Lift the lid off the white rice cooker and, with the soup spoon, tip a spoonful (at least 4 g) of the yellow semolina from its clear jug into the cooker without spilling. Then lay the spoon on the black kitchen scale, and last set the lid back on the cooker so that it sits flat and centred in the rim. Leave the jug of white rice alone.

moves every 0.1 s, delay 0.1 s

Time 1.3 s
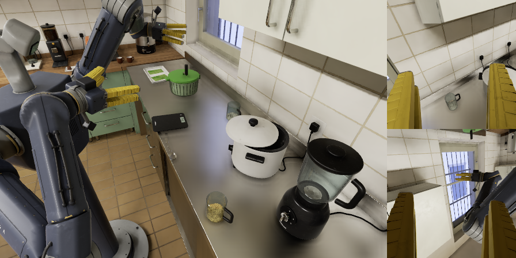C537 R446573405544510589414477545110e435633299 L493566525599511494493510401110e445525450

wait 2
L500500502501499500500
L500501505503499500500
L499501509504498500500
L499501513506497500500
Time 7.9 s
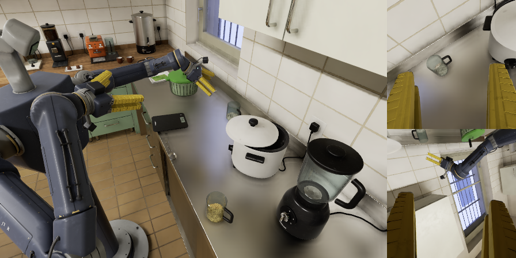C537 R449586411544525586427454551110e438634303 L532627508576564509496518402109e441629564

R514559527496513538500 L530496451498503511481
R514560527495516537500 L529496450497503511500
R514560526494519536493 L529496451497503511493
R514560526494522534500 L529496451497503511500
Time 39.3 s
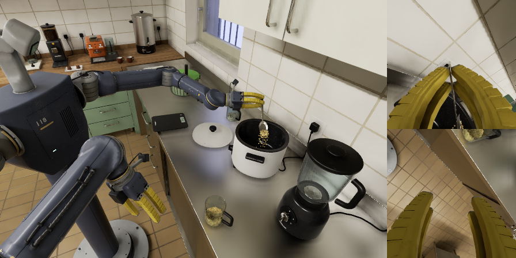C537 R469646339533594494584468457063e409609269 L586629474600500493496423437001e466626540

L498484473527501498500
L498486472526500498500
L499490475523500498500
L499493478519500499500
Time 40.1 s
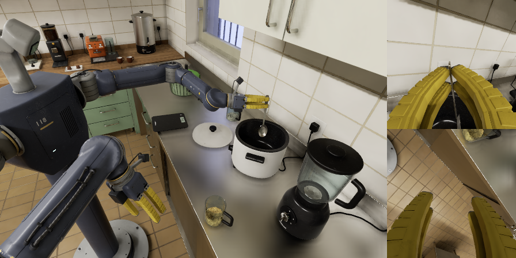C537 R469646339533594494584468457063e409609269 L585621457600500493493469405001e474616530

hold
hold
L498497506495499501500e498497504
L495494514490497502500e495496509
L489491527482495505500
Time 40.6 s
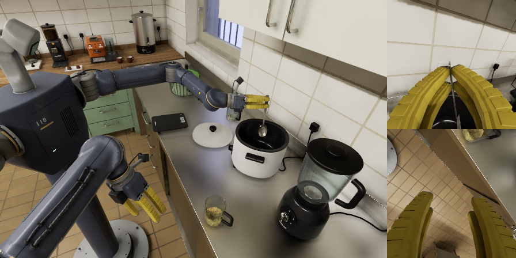C537 R469646339533594494584468457063e409609269 L585621458600501493494467406001e474616531

L484492538476494508500
L477499544474495513500
L473508544477496517500
L470515542479498519500
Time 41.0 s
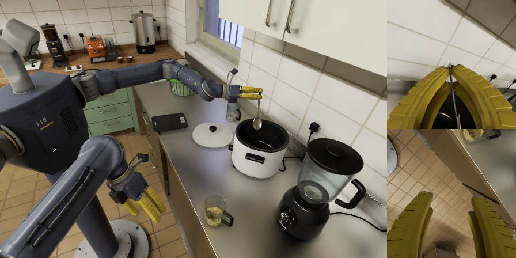C537 R469646339533594494584468457063e409609269 L577619474599514499508437423001e464614545

L468519540481499520500
L466521538484499520500
L464522536486499520500
L463523532489500519500
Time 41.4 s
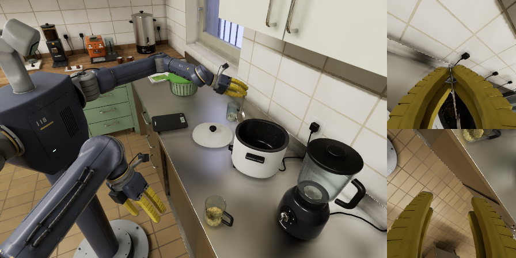C537 R469646339533594494584467457063e409609269 L565625489593537495526425439001e453612556

L463523530492502518500
L463523527496504516500
L464523525498506514500
L466522522501507512500
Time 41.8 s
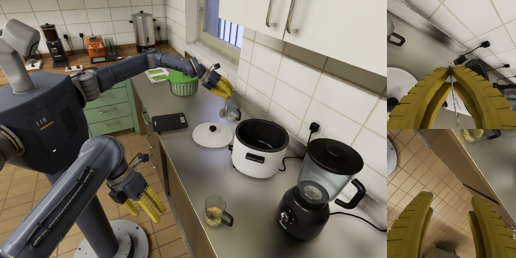C537 R469646339533594494584468457063e409609269 L550635502581557488543427447001e439610567

L467522520502509511500
L468523518503510510500
L467523518503510509500
L467524518502510509500
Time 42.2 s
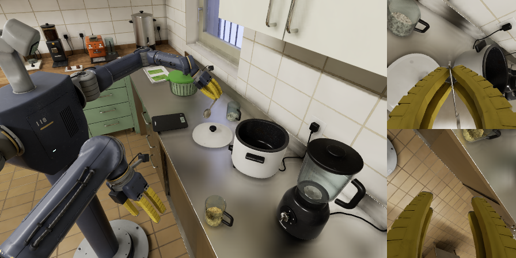C537 R469646339533594494584467457063e409609269 L534645511568570480547436439001e424610576

L467524518501511509500
L467524517501511509500
L466525517501511509500
L466525516501511508500
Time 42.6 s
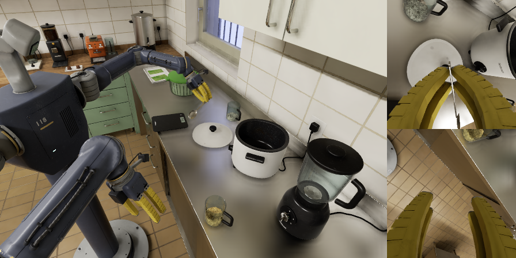C537 R469646339533594494584468457063e409609269 L522654518557577473545443432001e415610579

L466526516501511508500e476502507
L465526515500511508500
L465526515499511508500
L463527515499511508500
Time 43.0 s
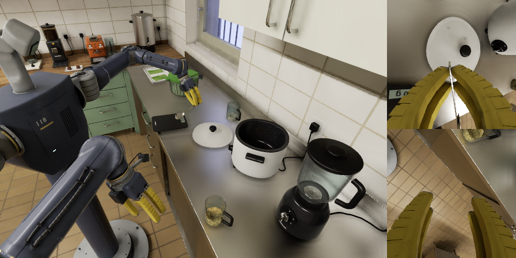C537 R469646339533594494584468457063e409609269 L506665525542584465539448424001e402610583

L463526514499512507500
L462527513499512507500
L462527513498512507500
L464527513498511507500
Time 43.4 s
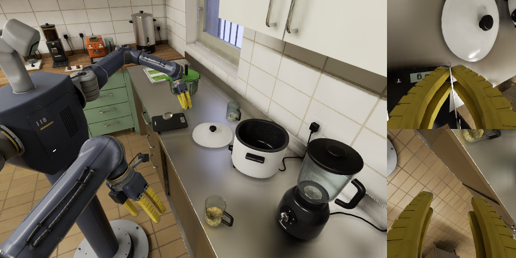C537 R469646339533594494584468457063e409609269 L490677531528586458530451419001e393609584

L468527511498509506500e487503501
L478526507499506504500
L489524503499503502500
L496521501
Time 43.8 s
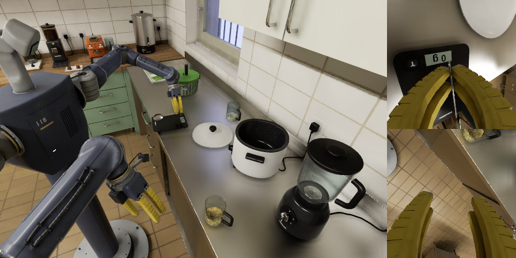C537 R469646339533594494584467457063e409609269 L479686534517587453525450417001e390609585

L499517501
L500511500
L500507500
L500503500
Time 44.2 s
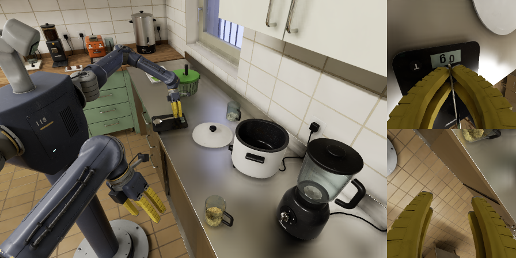C537 R469646339533594494584468457063e409609269 L478694535516587453524450417001e392610585

hold
hold
L501499498500500500510
L501498497500500500512
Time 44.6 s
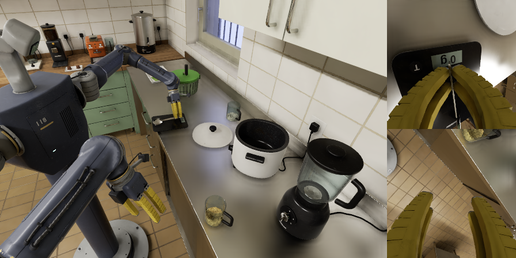C537 R469646339533594494584468457063e409609269 L478695535516587453524450417001e392610585

L501498496
L501498497500501500512
L501497499
L500495501500500500500
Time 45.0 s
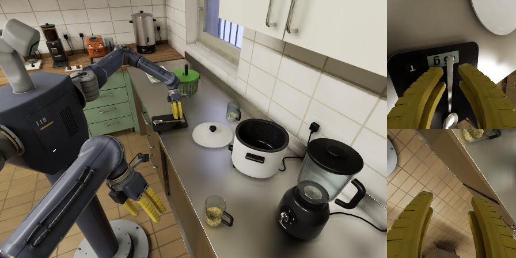C537 R469646339533594494584468457063e409609269 L479694533516587453524450417025e393610584

L498492504
L497488507
L497477512
L498468513501500499507
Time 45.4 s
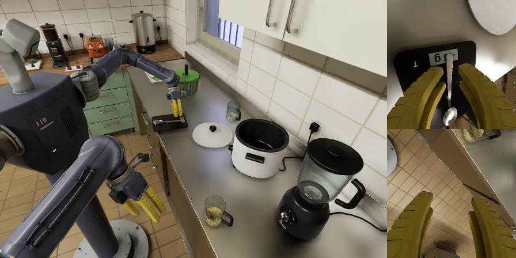C537 R469646339533594494584468457063e409609269 L478688536516587453524450417025e389609585

L511465503505501497500
L528469487510503494516
L542478472513504492500
L547486464515504492525
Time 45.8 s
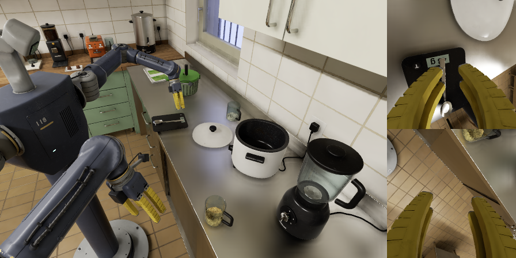C537 R469646339533594494584468457063e409609269 L485676534521590461519457412027e390608585

L548490461515504492500
L549490460515503491513
L548489461515503491500
L549489461516504492508
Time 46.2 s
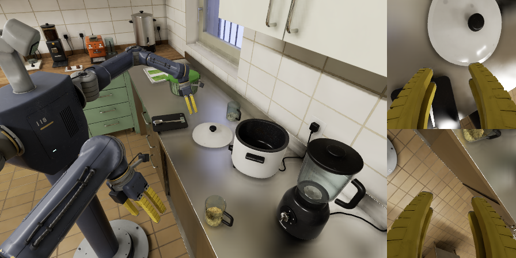C537 R469646339533594494584468457063e409609269 L504671519530593479510475404059e413610580

L549490461516504492500e564503469
L547494463515504492500
L538505472512503494500
L527519483507501497500
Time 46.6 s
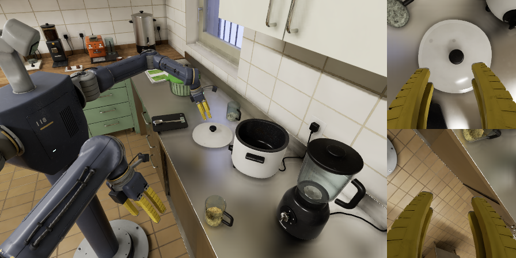C537 R469646339533594494584468457063e409609269 L526669502539592498502497400068e443612565

L516522493503500498500
L507517499
L501509501
hold
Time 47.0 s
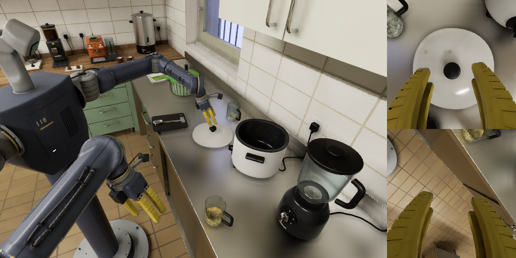C537 R469646339533594494584468457063e409609269 L530675500541591501502500400068e447615562

hold
hold
L502505501
L505511501501500500494
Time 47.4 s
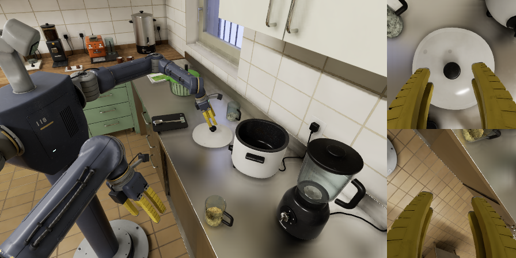C537 R469646339533594494584468457063e409609269 L530676500541591501502500400068e447615562

L509519500
L511525500
L511525501
L509520501
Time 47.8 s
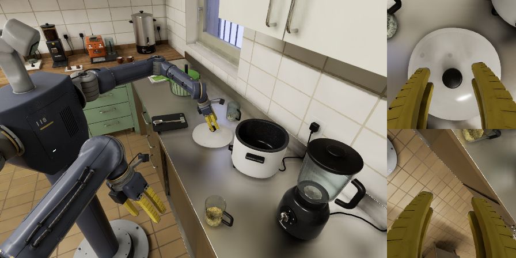C537 R469646339533594494584468457063e409609269 L534686500540592502502501400068e450618559

L506513500
L503507500
L501503500
hold
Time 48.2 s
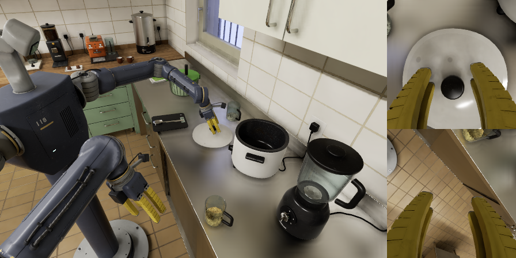C537 R469646339533594494584467457063e409609269 L536689500541591502502501400063e451620558

hold
L500500501
hold
hold
hold
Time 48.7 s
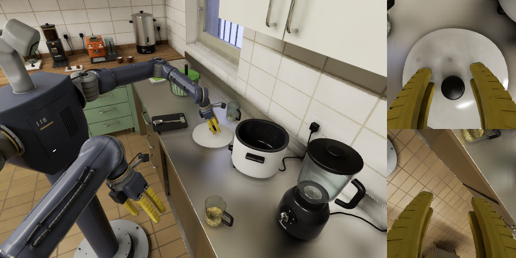C537 R469646339533594494584468457063e409609269 L536689500541591502502501400063e451620558

L500500500500500500460
L500500500500500500460
L500500500500500500460
hold
L500500500500500500460
L500500500500500500460
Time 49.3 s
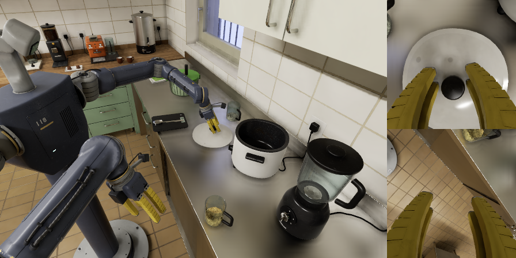C537 R469646339533594494584468457063e409609269 L536689500541591502502501400042e451620558

L500501500500500500490
L501501500500500500490
L501502500500500500490
L501502500499500500490
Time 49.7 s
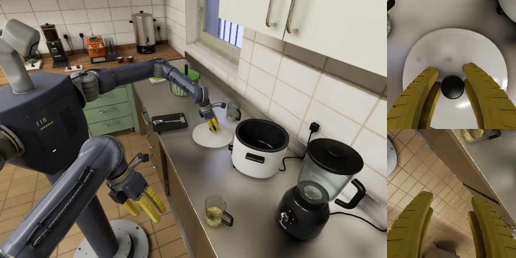C537 R469646339533594494584468457063e409609269 L536689500541591502502501400039e451620558

hold
L500501500500500500500
hold
hold
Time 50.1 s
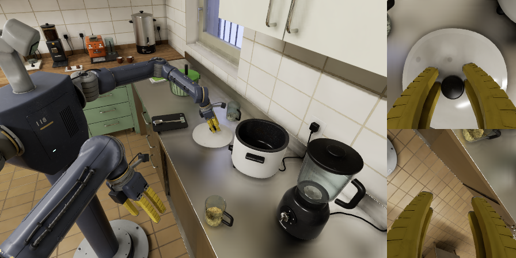C537 R469646339533594494584468457063e409609269 L536689500541591501502500400039e451620558

hold
L500498500
L500493500
L501482500
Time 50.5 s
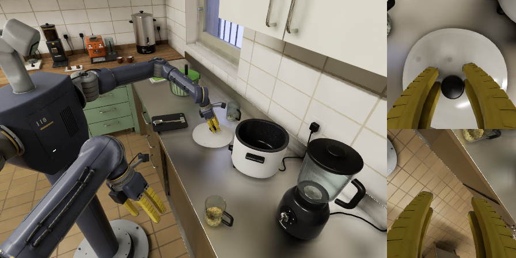C537 R469646339533594494584468457063e409609269 L536689500541591502502501400039e451620558

L501470499
L501457498
L502449497500501500500e501480500
L503444496
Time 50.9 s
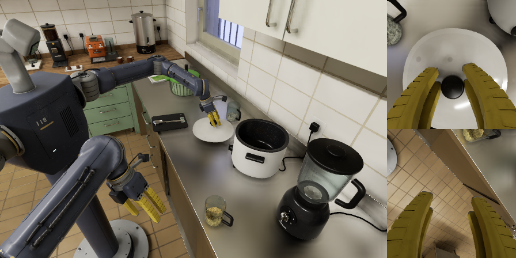C537 R469646339533594494584468457063e409609269 L536673500541591501502500400039e450614559

L503444495500501500500
L505445494500501500500
L507445492500502500500
L512449486500503500500
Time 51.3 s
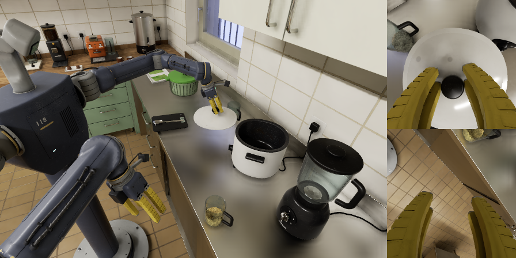C537 R469646339533594494584468457063e409609269 L538651498541591500500500400039e453607557

L518453480500503500500
L525462473500503500500
L529471467500503500500e529483467
L532483463500504500500e530487463
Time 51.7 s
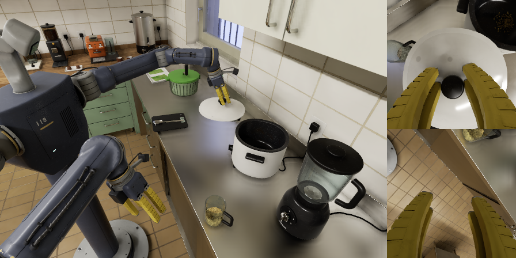C537 R469646339533594494584468457063e409609269 L546636489540592498496500400039e460602550

L534490462500504499500
L535496462500504499500
L535499461500504499500
L535500461500504499500
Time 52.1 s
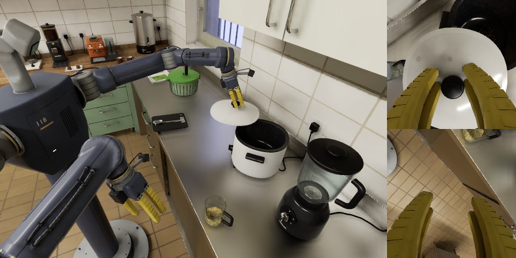C537 R469646339533594494584468457063e409609269 L560633474540592496490500400039e472598534

L535499461500504499500
L535499461500504499500
L535500461500504499500
L534500462500504499500
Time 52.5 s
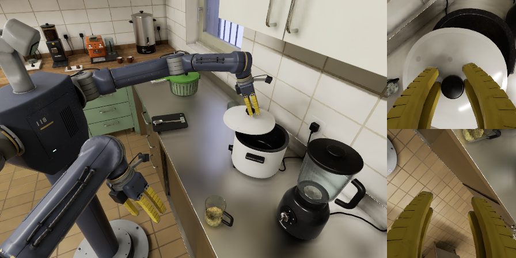C537 R469646339533594494584468457063e409609269 L575633457539592493484500401039e482599513

L531501465501504499500
L523507474501503499500
L514512484
L506511495
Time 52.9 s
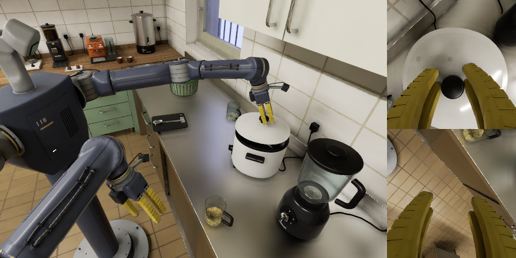C537 R469646339533594494584468457063e409609269 L586636444539592492479501402039e488600488

L502507499
hold
hold
hold
